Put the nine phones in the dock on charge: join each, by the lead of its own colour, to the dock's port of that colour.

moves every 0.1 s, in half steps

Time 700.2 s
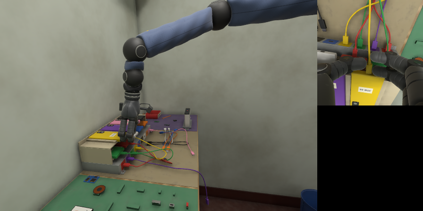C513 R465571405484599505489503401008t500482659i515508660m485515660e570444443

Ri500494500
Rt500502499i500499499m500499499
Rt500509496i500495496m500493497
Rt500516491i500489492m500488493
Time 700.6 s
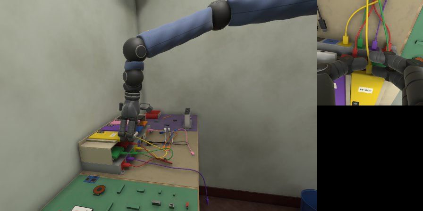C513 R465571405484599505489503401004t500484658i515506660m485513659e570444443

Rt500517490i500487492m500487493
Rt500516491
Ri500488493m500487494
Rt500516490m500486493
R496498498i500487492
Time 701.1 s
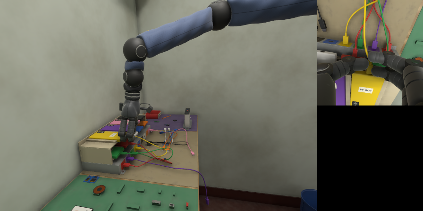C513 R465571405484599505489503401001t500486658i515505659m485513659e570444443

R490496498t500517490m500485493
R486496498t500518489i500486491m500484492
R483496499
hold
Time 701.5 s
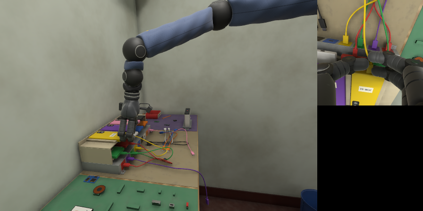C513 R465570405484599505489503401000t500486657i515505659m485513659e570445443

hold
R492496499
R499496497t500517489
R501496498t500512492i500492494m500489494
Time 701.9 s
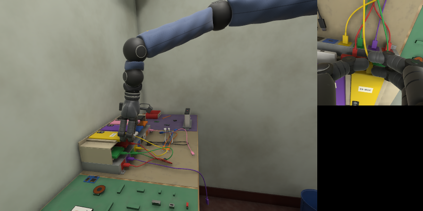C513 R465571405483598505489503401000t500486658i515505659m485513659e570445443

R499496497t500501498i500505499m500499498
Rt500494501i500513500m500506500
Rt500493502i500514501m500507501
Rt500493501i500512501m500507501
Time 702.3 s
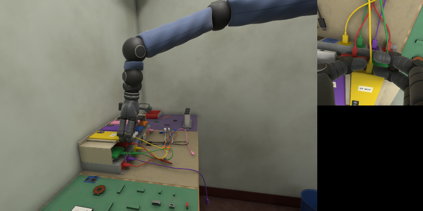C513 R464570404484599505489503401015t500480659i515518660m485518660e570445443

Rt500497501i500505501m500503501
Rt500499500i500501500
Ri500499500m500499500
Rt500501500
Ri500499500
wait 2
R516482494
